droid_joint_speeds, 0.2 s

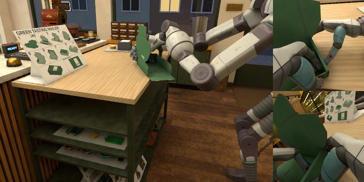R joints 79 22 -34 52 108 -85 -14, 825 -80 911, -61 63 -48, 71 71 4, 104, tips 20 -5 152, 30 121 154, 6 118 154. L joints 70 13 -45 102 25 -98 82, 740 -95 900, -9 -43 -90, -90 -36 26, 26, tips 20 -34 153, 30 -80 155, 6 -81 155. Torso joints 446. Base. Camera 469 1294 1240, 26 -88 -39, -96 -29 1

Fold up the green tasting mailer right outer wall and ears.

[0.00, 0.00, 0.00, -0.01, 0.00, 0.00, 0.00, 0.25, 0.001, 0.003, 0.005, -0.002, -0.005, 0.000, 0.000, 0.000, 0.000, -0.02, 0.00, -0.01, -0.02, -0.02, 0.03, 0.00, 0.91, 0.000, 0.000, 0.000, 0.004, -0.006, 0.001, 0.000, 0.000, 0.000, 0.000, 0.000, 0.000, 0.00]
